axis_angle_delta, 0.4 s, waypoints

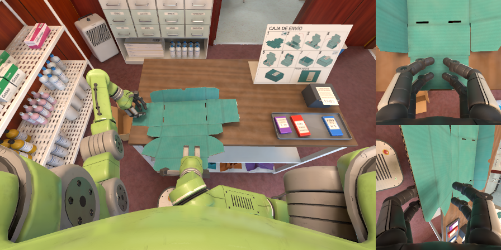R 243 -12 156, 54 -2 -84, 84 -3 54, 56, tips 19 -37 147, 18 36 146, -18 35 147, -18 -36 147. L 535 242 27, -1 -46 -89, -100 5 -1, 16, tips 18 16 146, 18 -16 147, -18 -17 147, -18 16 147. Base. Head 0 63. Camera 94 -1 731, 46 0 -89, 0 -100 0

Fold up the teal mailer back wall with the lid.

right position: 5.6 0.0 7.6; rotation: -0.05 -1.00 -0.04 10.5; gripper: 5.5; thumb: -0.1 0.2 0.0; index: 0.0 0.0 0.0; middle: 0.0 0.0 0.0; ring: 0.0 0.0 0.0
left position: -1.0 -0.1 -1.6; rotation: -0.78 0.63 0.03 1.1; gripper: 1.6; thumb: 0.0 0.0 0.0; index: 0.0 0.0 0.0; middle: 0.0 0.1 0.0; ring: 0.0 0.2 0.1
base: 0.0 0.0 0.0
